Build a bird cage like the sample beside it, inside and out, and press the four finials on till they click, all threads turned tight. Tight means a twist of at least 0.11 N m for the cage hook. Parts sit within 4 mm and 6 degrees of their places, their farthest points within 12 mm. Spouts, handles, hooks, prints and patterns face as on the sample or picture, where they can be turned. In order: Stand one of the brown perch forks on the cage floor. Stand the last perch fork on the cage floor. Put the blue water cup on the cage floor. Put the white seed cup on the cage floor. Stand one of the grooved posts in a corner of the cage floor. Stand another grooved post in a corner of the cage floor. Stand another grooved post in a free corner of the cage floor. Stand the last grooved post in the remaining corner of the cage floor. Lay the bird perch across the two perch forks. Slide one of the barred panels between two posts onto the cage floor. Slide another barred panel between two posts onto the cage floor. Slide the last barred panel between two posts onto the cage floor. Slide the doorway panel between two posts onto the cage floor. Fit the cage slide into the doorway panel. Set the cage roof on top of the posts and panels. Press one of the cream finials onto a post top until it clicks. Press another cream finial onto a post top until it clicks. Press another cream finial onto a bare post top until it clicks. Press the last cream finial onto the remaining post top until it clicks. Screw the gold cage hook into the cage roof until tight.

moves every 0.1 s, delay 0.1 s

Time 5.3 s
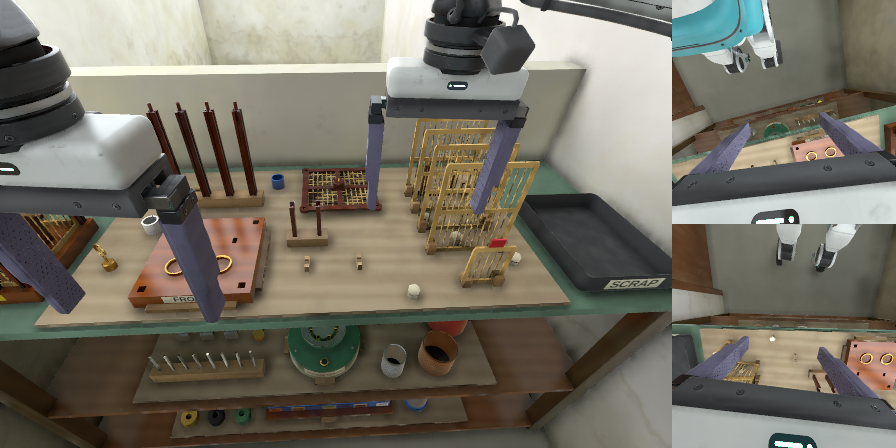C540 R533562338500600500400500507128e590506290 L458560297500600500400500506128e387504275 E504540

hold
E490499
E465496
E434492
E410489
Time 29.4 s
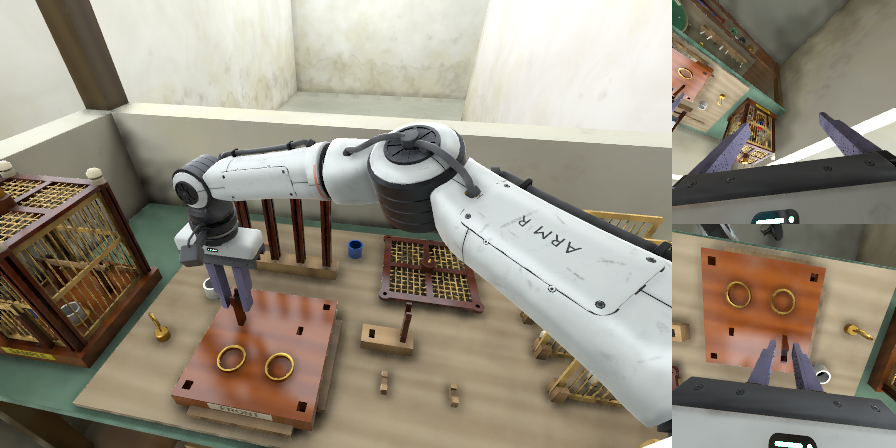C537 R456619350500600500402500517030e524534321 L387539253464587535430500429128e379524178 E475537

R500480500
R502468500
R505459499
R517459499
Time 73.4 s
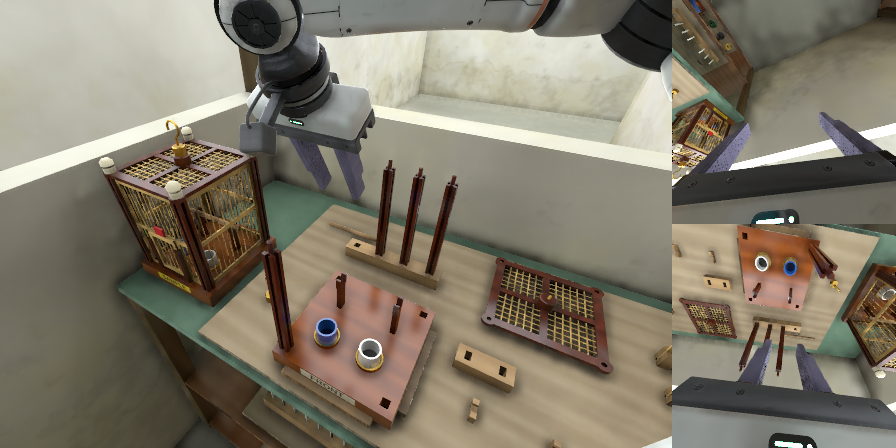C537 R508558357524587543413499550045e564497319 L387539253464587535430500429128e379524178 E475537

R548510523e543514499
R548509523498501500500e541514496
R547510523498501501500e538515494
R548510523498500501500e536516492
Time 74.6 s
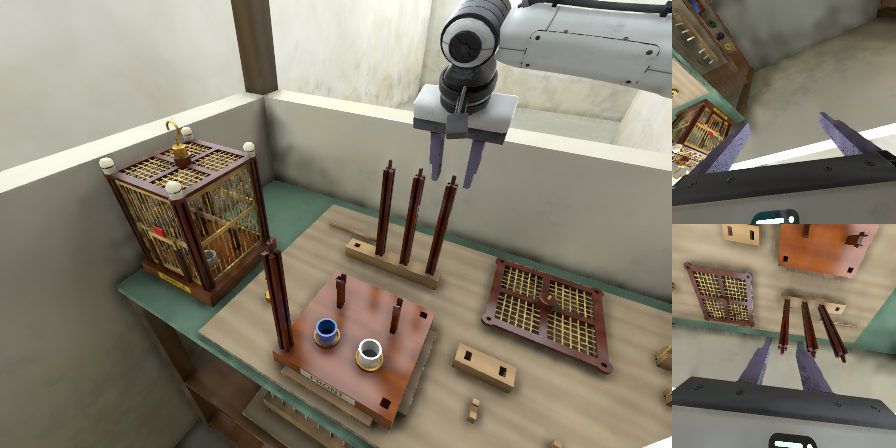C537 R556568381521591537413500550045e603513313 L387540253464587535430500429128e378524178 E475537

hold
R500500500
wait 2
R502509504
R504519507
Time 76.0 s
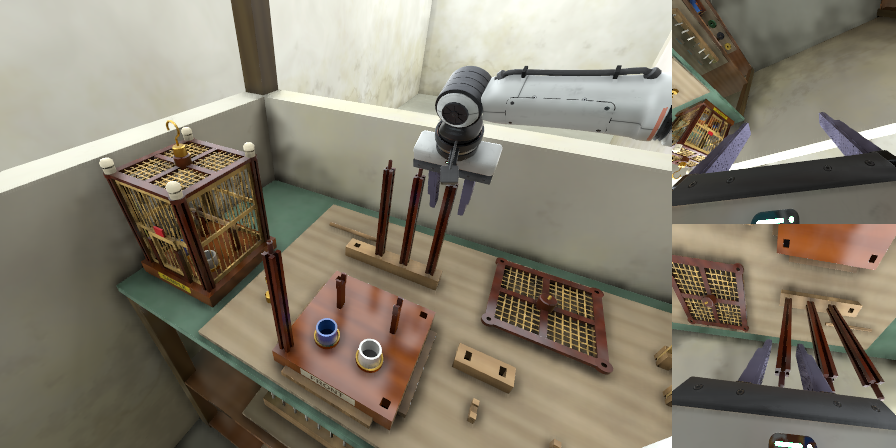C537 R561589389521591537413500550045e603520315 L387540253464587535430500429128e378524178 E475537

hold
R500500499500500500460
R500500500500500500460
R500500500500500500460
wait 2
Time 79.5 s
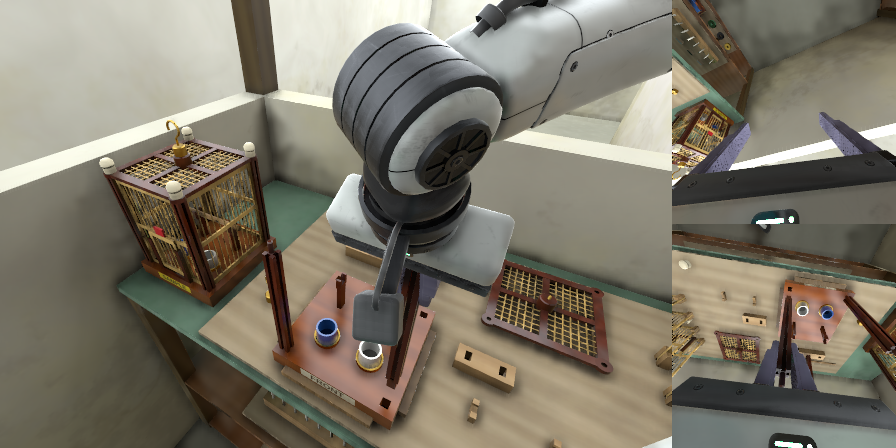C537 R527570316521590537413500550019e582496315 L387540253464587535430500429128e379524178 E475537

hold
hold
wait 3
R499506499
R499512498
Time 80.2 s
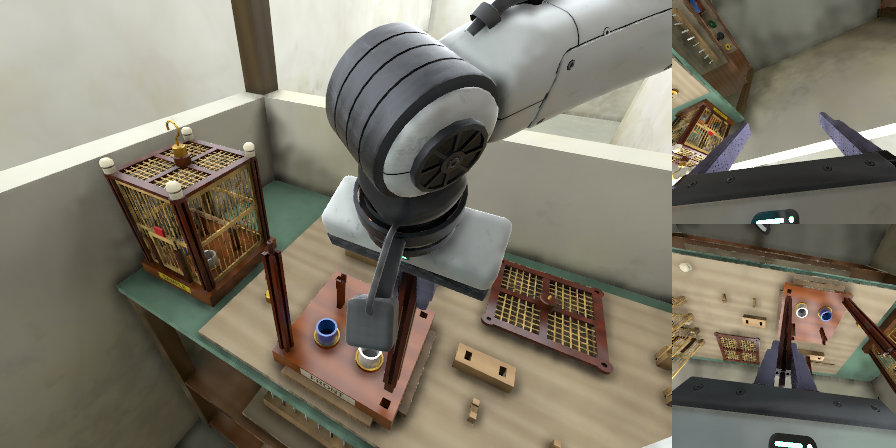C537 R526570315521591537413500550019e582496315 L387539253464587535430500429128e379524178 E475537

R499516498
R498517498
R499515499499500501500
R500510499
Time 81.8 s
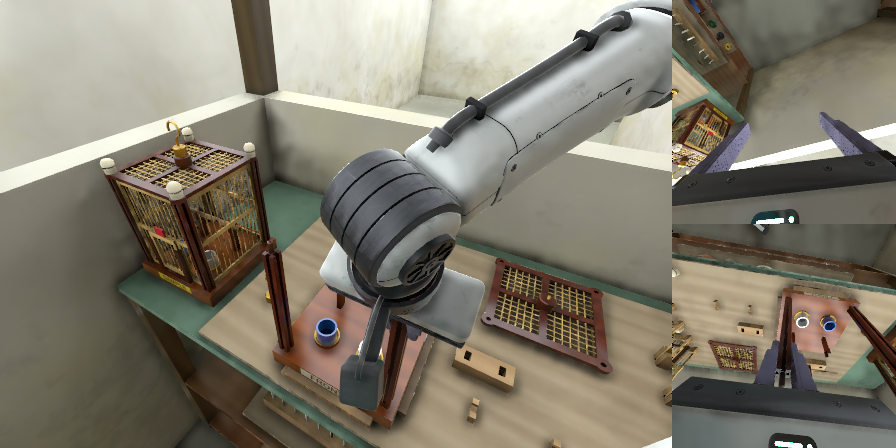C537 R525585315521590537413500550019e576501320 L387540253464587535430500429128e379524178 E475537

R501517501
hold
R501509500
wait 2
R501505500
R501502500499500500522
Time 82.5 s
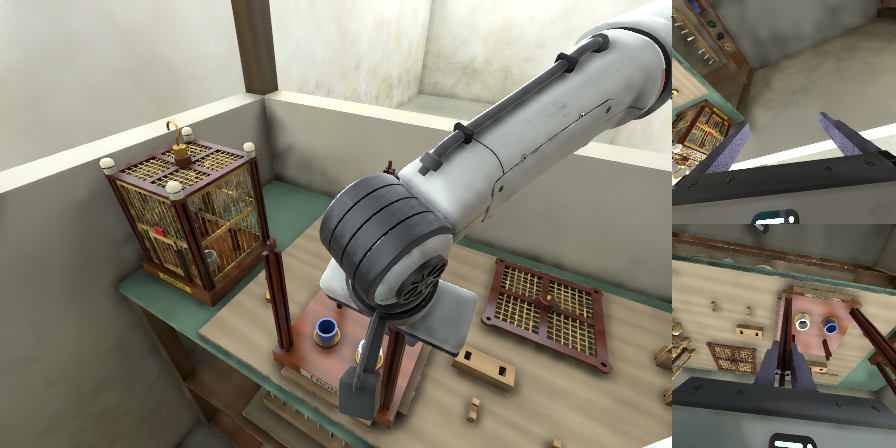C537 R525588315521590537413500550019e575503321 L387540253464587535430500429128e379525178 E475537

R501501500
hold
hold
hold
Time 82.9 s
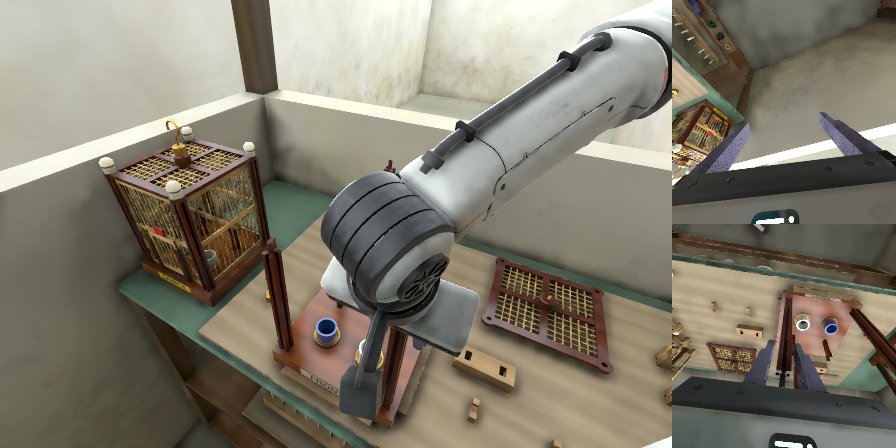C537 R526588315521590537413500550041e575503321 L387539253464587535430500429128e379524178 E475537

hold
R500491500e503492496
R500479500
R500467500
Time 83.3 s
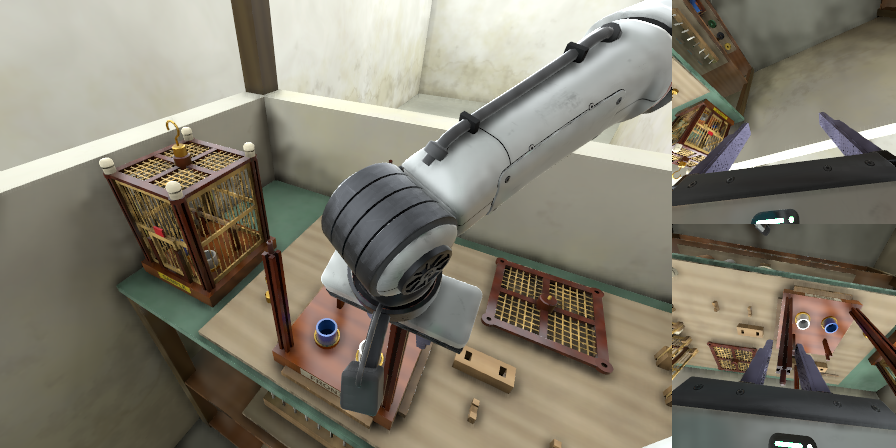C537 R526586315521591537413500550041e576502320 L387540253464587535430500429128e379524178 E475537

R500458501
R500452504
R499451509
R498459523e510491490
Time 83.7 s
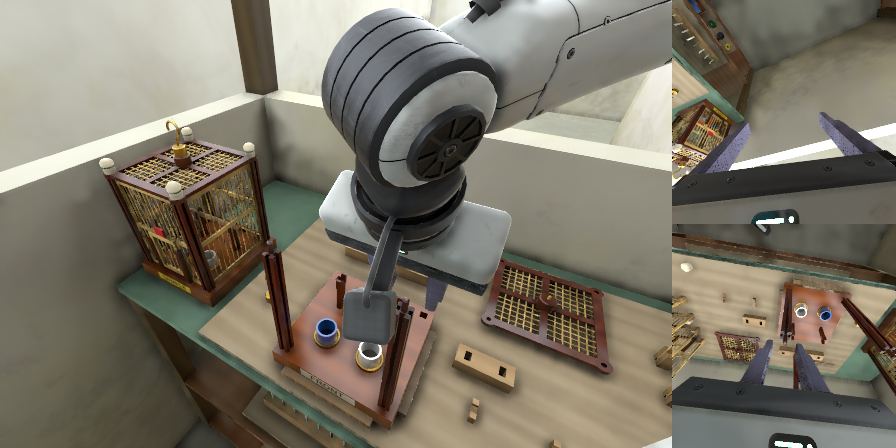C537 R526566316521591537413500550041e581496315 L387540253464587535430500429128e379524178 E475537

R498471537e508491490
R498486548e505498496
R498498552501500500504e501507505
R499506554e499512509
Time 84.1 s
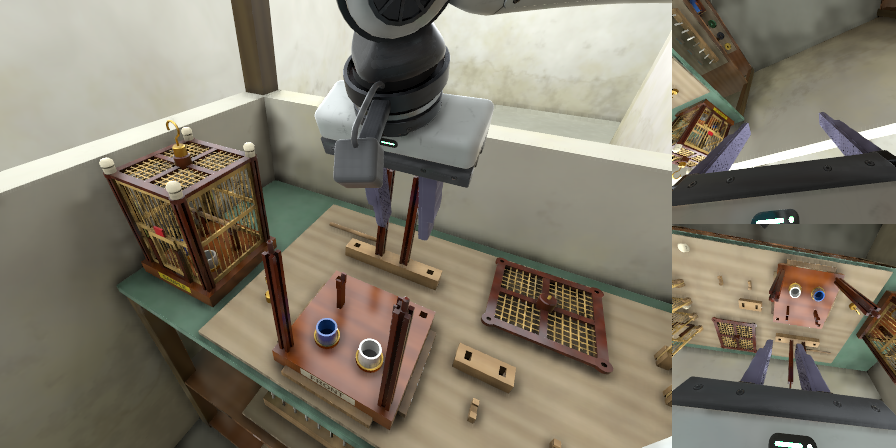C537 R524555333521591536413500550041e585493312 L387539253464587535430500429128e379524178 E475537

R500509554501500500500e498513510
R502511554e496513510
R503513553e495512509
R503514553e493512509
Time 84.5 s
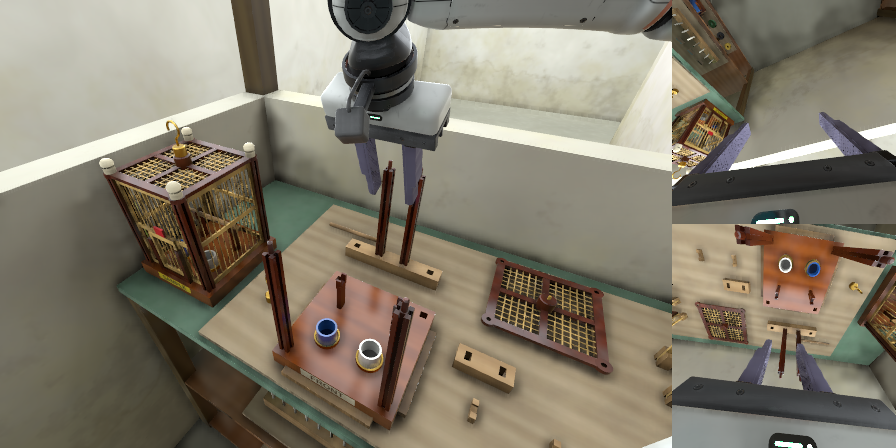C537 R525559356521591535414501550045e584498316 L387540253464587535430500429128e379524178 E475537

R503513553e490512510
R504512553e488512510
R505512552e486512510
R505511548e485511509
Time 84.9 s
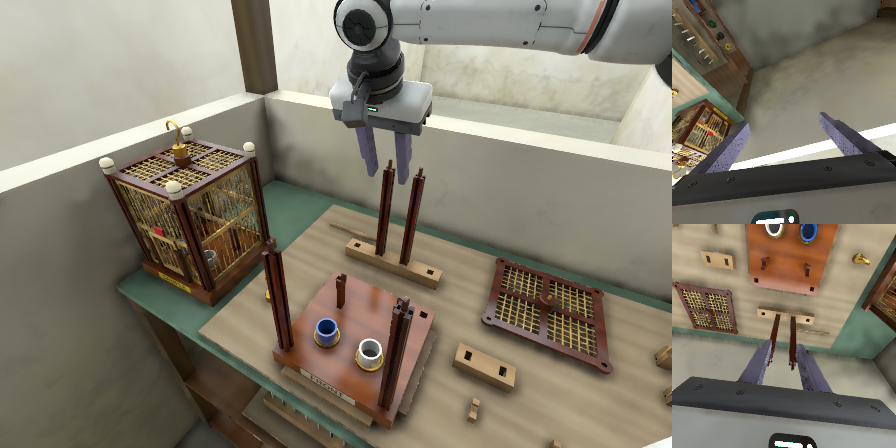C537 R527564380521591535414501550045e580503320 L387539253464587535430500429128e379524178 E475537

R504509542e484510508
R503507531
R502505520
R500503510
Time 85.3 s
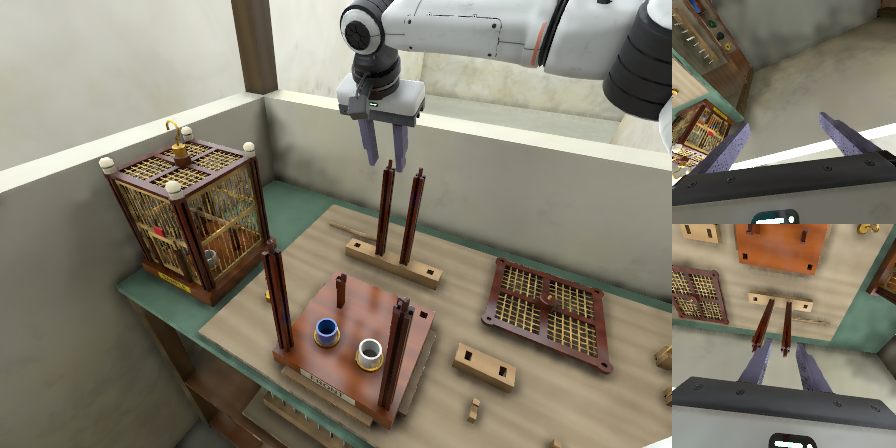C537 R529567396521591536414500550045e573507323 L387539253464587535430500429128e379524178 E475537

hold
hold
hold
hold
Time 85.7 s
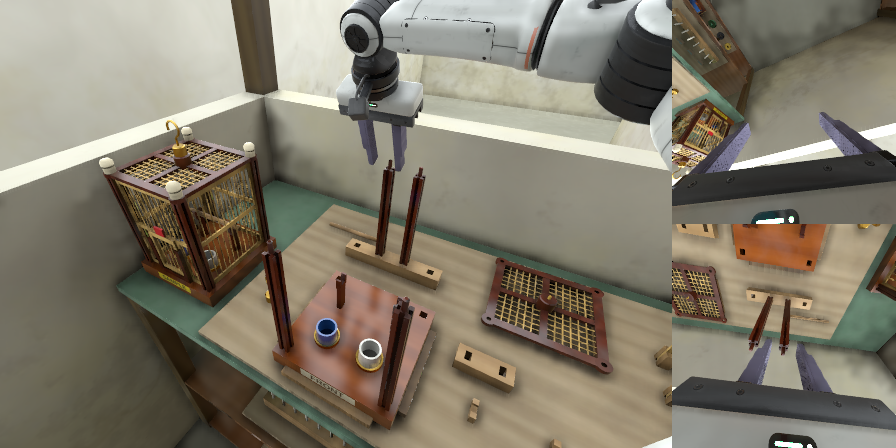C537 R529568397521591536413500550045e572508324 L387539253464587535430500429128e379524178 E475537

R501506503
R502514506
R504522509
R505526511
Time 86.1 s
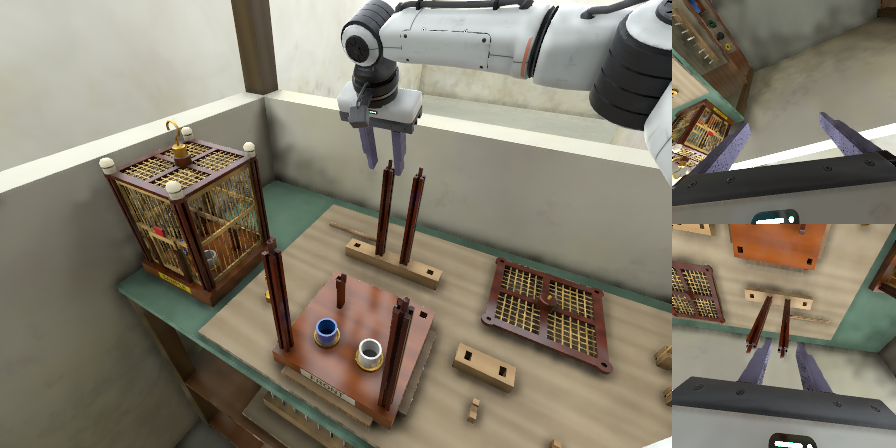C537 R529572399521591537413500550045e571510325 L387539253464587535430500429128e379524178 E475537

R506527511
R506526510
R505522509e499508502
R504517507
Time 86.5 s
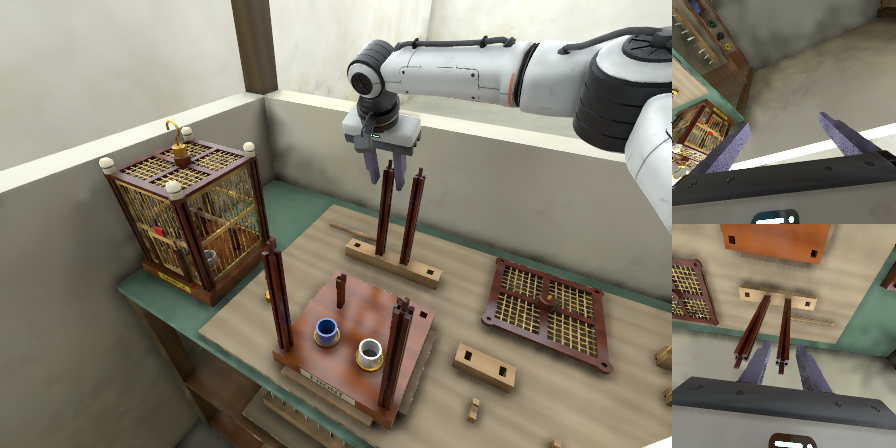C537 R532584404521591536413500550045e571516327 L387539253464587535430500429128e379524178 E475537

R503512505
R502508503
R500504502
R500501500
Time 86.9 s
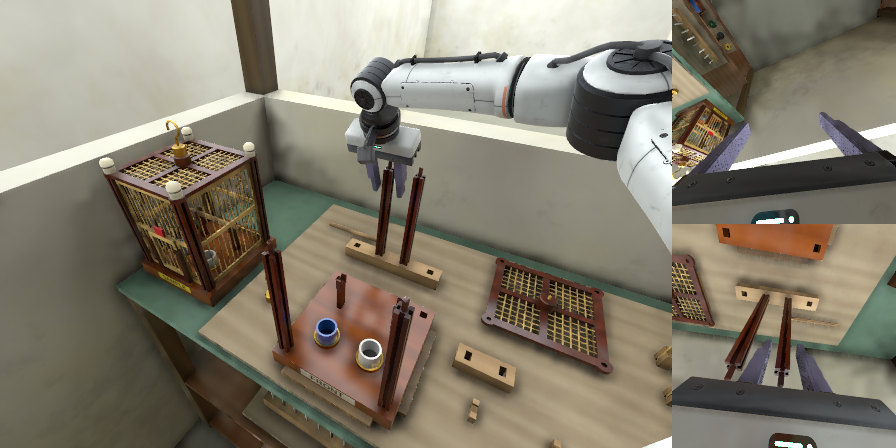C537 R533589406521591537413500550045e570518327 L387539253464587535430500429128e379524178 E475537

hold
R500500500500500500460
R500500500500500500460
R500500500500500500460
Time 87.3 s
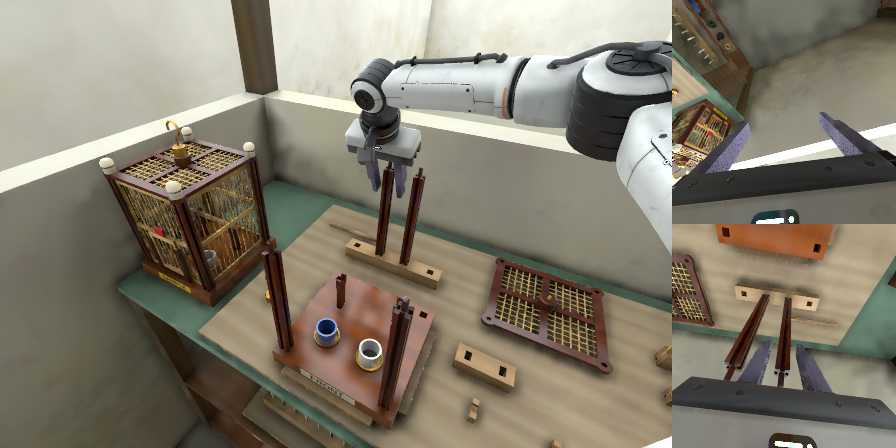C537 R533589406521591537413500550045e570519327 L387539253464587535430500429128e379524178 E475537

R500500500500500500460
R500500500
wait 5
R500492500
R499483499
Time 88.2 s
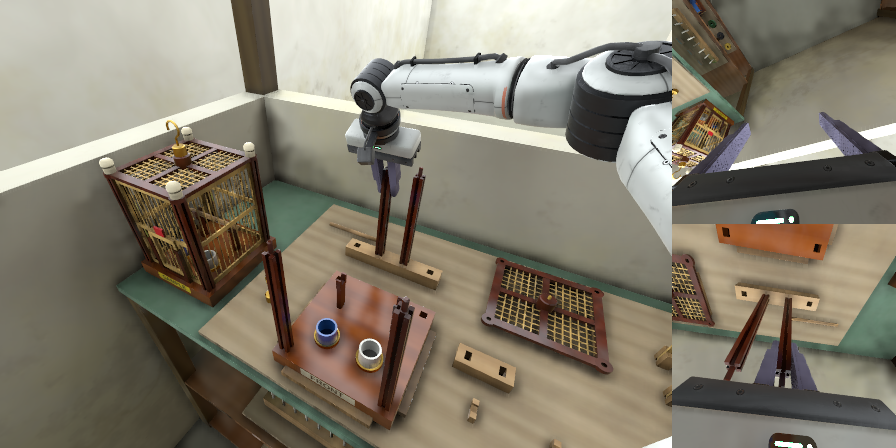C537 R533589406521591537413500550019e570519327 L387539253464587535430500429128e379524178 E475537

R496475497
R491472493
R479476483500500501500e495485496
R470482474e491485496
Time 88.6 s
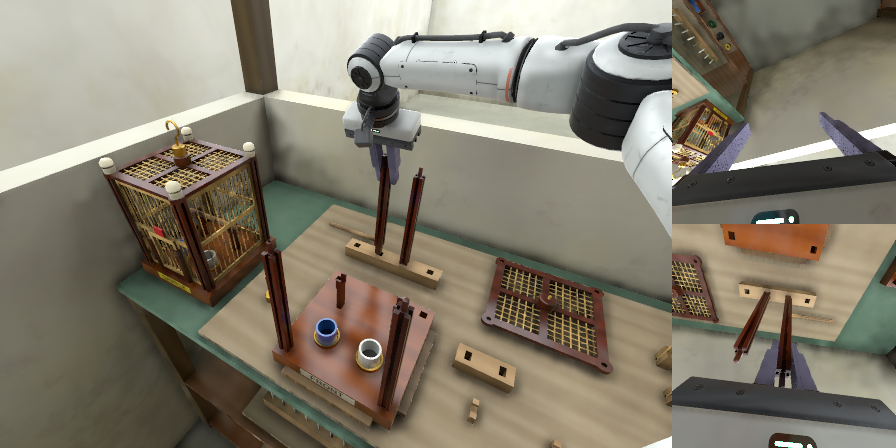C537 R531579404521591537413500550019e570515326 L387539253464587535430500429128e378524178 E475537

R466487470e488488497
R466490470e486489497
R470492473
R475494477
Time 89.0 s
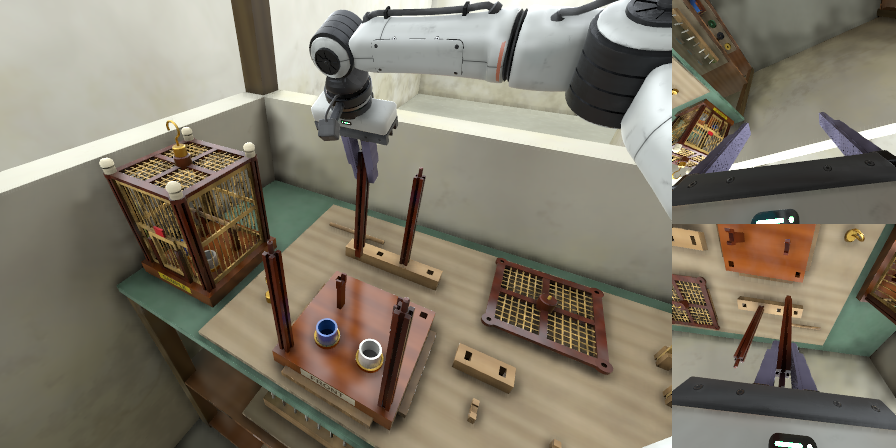C537 R517573392521590537413499550019e565509325 L387540253464587535430500429128e379524178 E475537

R482496483
R489498489
R494499495
hold
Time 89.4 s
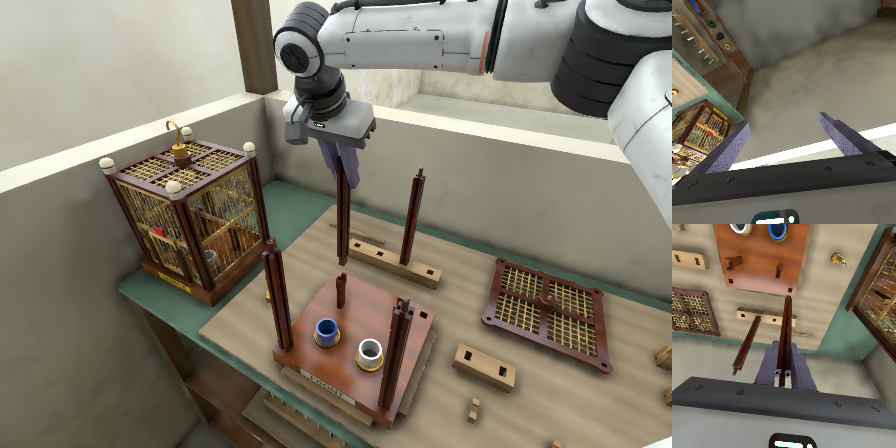C537 R508571384521590537414500550019e561507324 L387540253464587535430500429128e379524178 E475537

hold
hold
hold
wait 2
R500506500
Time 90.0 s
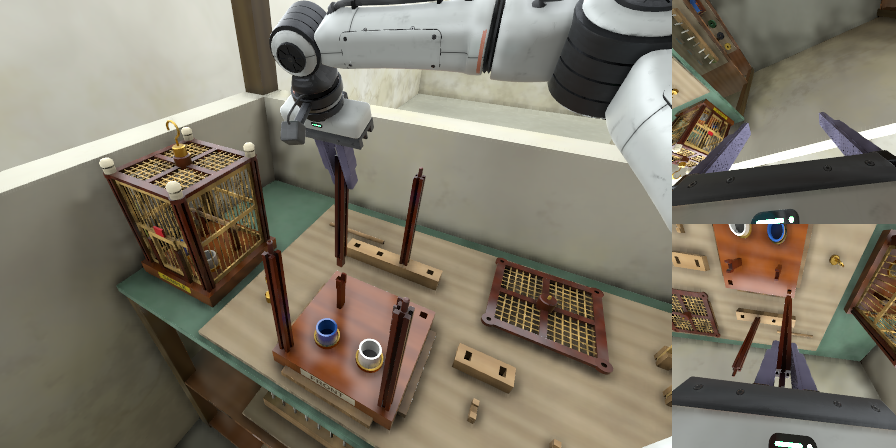C537 R508571383521591537413500550019e561507324 L387540253464587535430500429128e379524178 E475537

R499512500
R498516499
R498518498
R499515499e500503501
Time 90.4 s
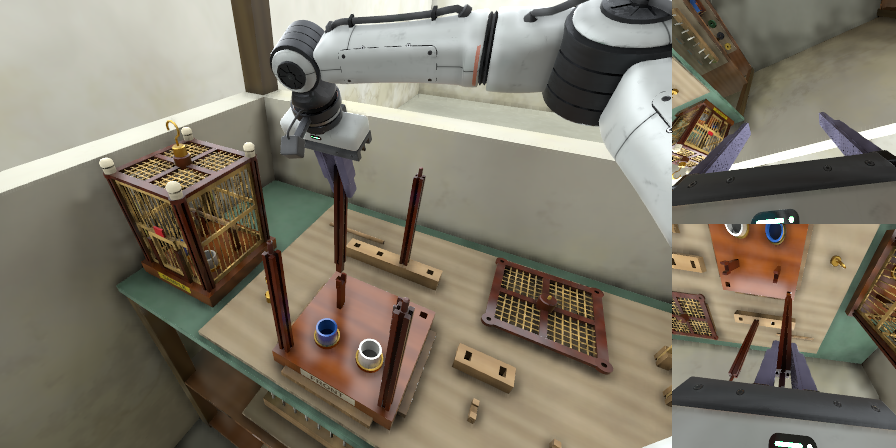C537 R507576383521591537414500550019e560509325 L387540253464587535430500429128e379524178 E475537

R500510500
R500505500
hold
hold
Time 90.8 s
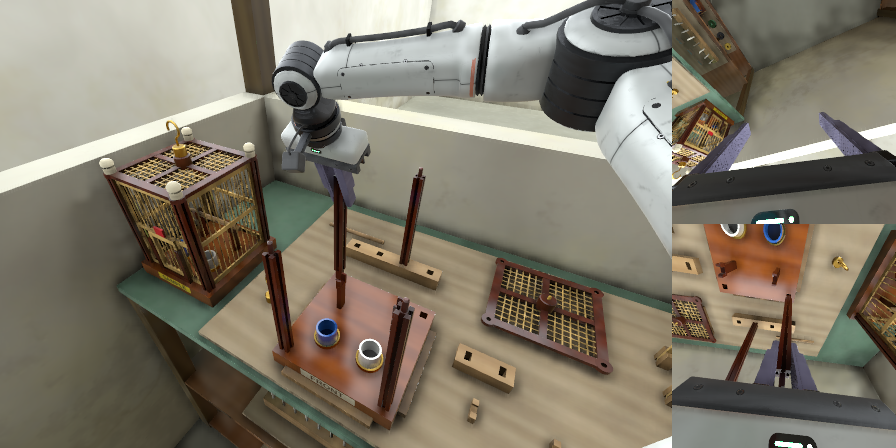C537 R507580383521591537413500550019e560510326 L387540253464587535430500429128e379524178 E475537

hold
R500500499
R499502499499499500500
R499505499
R500508500500500500500
R500513500
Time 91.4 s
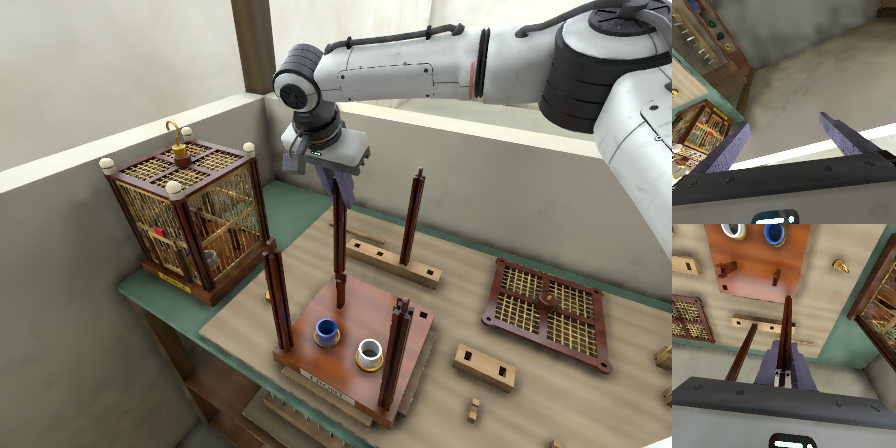C537 R507581383521591536413500549019e560511326 L387540253464587535430500429128e379525178 E475537

R500521500
R500529501
R500535502
R501531502
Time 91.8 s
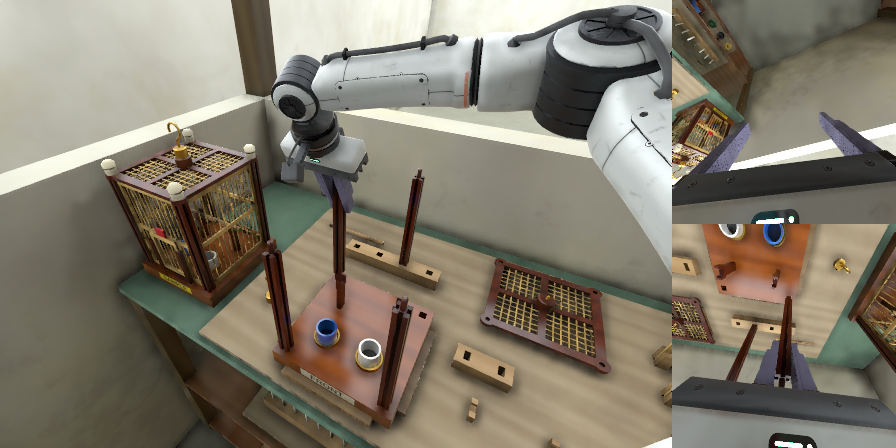C536 R507584384522590537413500550020e559513327 L387540253464586535430500429128e378525179 E475537

hold
hold
hold
R501510501
